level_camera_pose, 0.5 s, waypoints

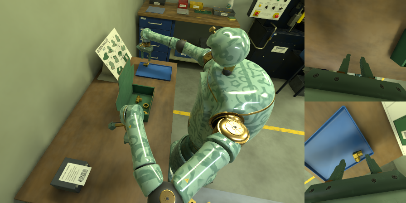R -5 718 1148, 2 100 0, -85 2 52, 61. L -43 664 340, 0 100 0, 20 0 98, 30. Base. Camera 1609, 5 74 67, 100 -7 0
R499679537502600500415502552061 L489666335500600500520500598030 B500500500

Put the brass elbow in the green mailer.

R499682541502600501409501541061 L489666335501600501520499598030
